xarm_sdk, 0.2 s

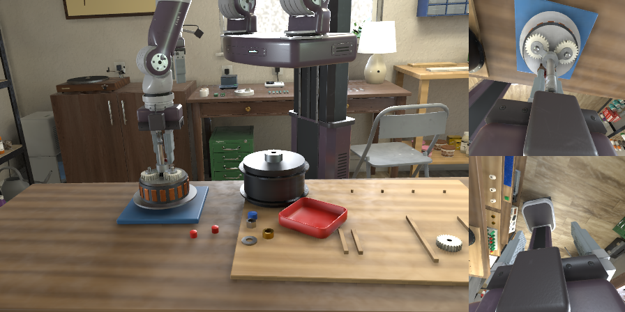R 317 -149 247, 0 0 -100, 0 -100 0, 94. L 481 218 112, -1 0 -100, 86 -51 -1, 13. Base. Camera 725 1093 412, -41 -85 -32, -89 45 -4
right.set_servo_cartesian([317.5, -148.6, 247.0, 180.0, 0.1, 0.0])
right.set_gripper_position(850)
left.set_servo_cartesian([480.8, 217.8, 112.2, -179.5, 0.2, 59.5])
left.set_gripper_position(121)
base.move(0.0, 0.0, 0.0)

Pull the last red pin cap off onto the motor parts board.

right.set_servo_cartesian([316.9, -148.6, 247.3, 180.0, 0.1, 0.0])
left.set_servo_cartesian([480.8, 217.9, 128.2, -179.6, 0.1, 59.5])
left.set_gripper_position(4)
base.move(0.0, 0.1, 0.0)
